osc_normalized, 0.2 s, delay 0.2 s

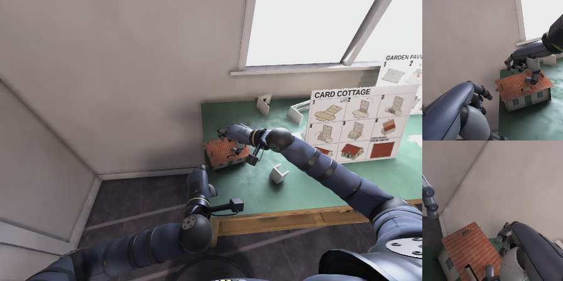R 530 -150 83, 29 23 -93, 72 58 37, 26, tips 17 19 107, 16 76 107, 6 44 74, -10 40 66, -21 39 59. L 397 -58 78, 44 -36 -82, -90 -22 -38, 53, tips 15 0 125, 15 -93 126, 6 -44 74, -10 -40 66, -22 -39 59. Base. Head -10 49. Camera 125 -13 590, 65 -12 -75, -18 -98 0

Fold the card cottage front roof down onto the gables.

[0.000, 0.001, 0.127, 0.000, 0.000, 0.000, 0.01, -0.009, -0.082, 0.076, -0.006, 0.084, 0.100, 0.000, 0.000, 0.000, 0.000, 0.000, 0.000, 0.000, 0.000, 0.000, 0.001, 0.042, 0.027, 0.000, 0.000, 0.000, -0.42, 0.000, 0.074, -0.012, 0.003, -0.086, -0.012, 0.000, 0.000, 0.000, 0.000, 0.000, 0.000, 0.000, 0.000, 0.000, 0.000, 0.000, 0.000, 0.000, 0.000]
